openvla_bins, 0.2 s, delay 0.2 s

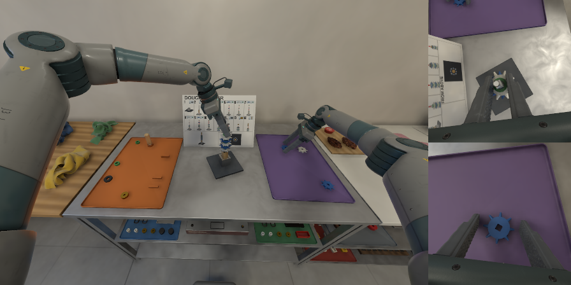R 421 23 857, -40 60 70, 36 -60 71, 74. L 56 -46 634, 42 70 58, -2 65 -76, 24. Base. Head 1 40. Camera 588, 0 -77 -64

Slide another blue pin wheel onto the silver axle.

128 128 128 128 128 128 147 128 128 128 128 128 128 42 128 128 128 128 128
